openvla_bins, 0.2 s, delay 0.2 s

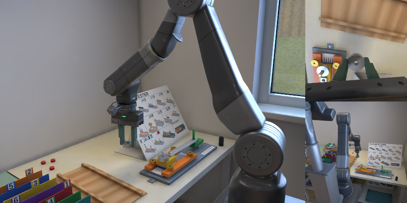R -91 151 995, 1 97 24, -91 -9 41, 38. Base. Camera 508, -1 -97 -24

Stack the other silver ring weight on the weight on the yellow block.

162 122 126 128 127 127 64 128 128 128
